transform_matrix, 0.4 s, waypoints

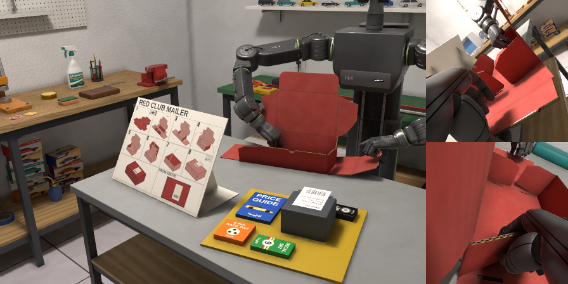R 423 -232 24, -34 4 -94, 17 99 -2, 0, tips -1 47 98, 18 39 102, 7 49 106, -9 36 47, -18 36 42. L 416 115 40, 11 -37 -92, -28 88 -39, 25, tips 13 -13 91, 13 -66 92, 5 -36 63, -8 -34 56, -18 -33 50. Base. Camera 1831 448 645, -77 -53 -36, -56 83 -4
right matrix: -0.925 0.169 -0.341 0.423 0.164 0.986 0.043 -0.232 0.344 -0.016 -0.939 0.024; gripper: 0.000; thumb: -0.001 0.047 0.098; index: 0.018 0.039 0.102; middle: 0.007 0.049 0.106; ring: -0.009 0.036 0.047; little: -0.018 0.036 0.042
left matrix: -0.954 -0.276 0.113 0.416 -0.298 0.879 -0.371 0.115 0.003 -0.388 -0.922 0.040; gripper: 0.025; thumb: 0.013 -0.013 0.091; index: 0.013 -0.066 0.092; middle: 0.005 -0.036 0.063; ring: -0.008 -0.034 0.056; little: -0.018 -0.033 0.050
base: 0.000 0.000 0.000

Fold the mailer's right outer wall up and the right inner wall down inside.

right matrix: -0.921 0.168 -0.352 0.421 0.164 0.986 0.041 -0.234 0.354 -0.020 -0.935 0.015; thumb: 0.018 0.074 0.079; index: 0.015 0.026 0.095; middle: 0.003 0.026 0.091; little: -0.018 0.035 0.043
left matrix: -0.962 -0.240 0.133 0.425 -0.274 0.835 -0.477 0.076 0.004 -0.495 -0.869 0.108; thumb: 0.013 -0.014 0.090; index: 0.013 -0.065 0.091; little: -0.018 -0.032 0.050
base: 0.000 0.000 0.001
